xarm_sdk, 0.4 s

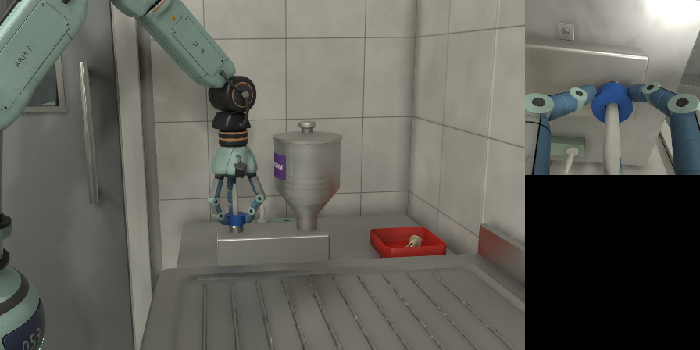R 396 260 93, 0 0 -100, -95 32 0, 38, tips 0 -28 146, 24 13 146, -23 14 146. Base. Camera 459 -824 412, 0 98 -21, 100 0 -1
arm.set_servo_cartesian([396.2, 260.1, 93.0, -179.8, 0.0, -108.7])
arm.set_gripper_position(228)
arm.move_thumb(0.0, -27.6, 145.8)
arm.move_index(23.8, 13.2, 145.7)
arm.move_middle(-22.6, 13.5, 145.6)
base.move(0.0, 0.0, 0.0)

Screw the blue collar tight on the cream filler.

arm.set_servo_cartesian([396.5, 259.9, 93.4, -179.8, 0.1, -160.8])
arm.set_gripper_position(133)
arm.move_thumb(0.0, -12.2, 139.3)
arm.move_index(3.5, 2.2, 135.1)
arm.move_middle(-2.8, 1.9, 135.1)
base.move(-0.1, -0.1, 0.0)
